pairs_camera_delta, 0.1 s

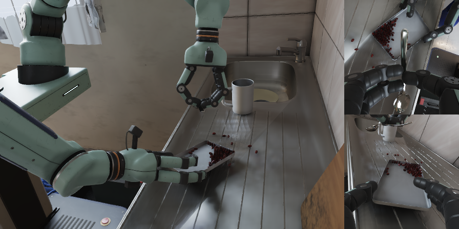R 23 119 701, 77 6 63, 62 11 -77, 86, tips 0 -60 176, 15 32 177, -15 65 178. L 83 -24 792, -6 97 24, -100 -4 -7, 0, tips 0 12 159, 15 -6 160, -15 -7 160. Camera 469, -11 -88 -47

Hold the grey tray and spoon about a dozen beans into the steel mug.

R: position x=-2 y=-2 z=-5 rotation rx=-4.3 ry=+1.4 rz=-2.5 grip=-15 thumb thumb_x=+0 thumb_y=+23 thumb_z=-1 index index_x=+0 index_y=+0 index_z=+0 middle middle_x=+0 middle_y=-34 middle_z=-2 | L: position x=-5 y=-9 z=+28 rotation rx=+5.8 ry=+5.6 rz=+2.2 grip=+1 thumb thumb_x=+0 thumb_y=-3 thumb_z=-2 index index_x=+0 index_y=+2 index_z=-1 middle middle_x=+0 middle_y=+2 middle_z=-2
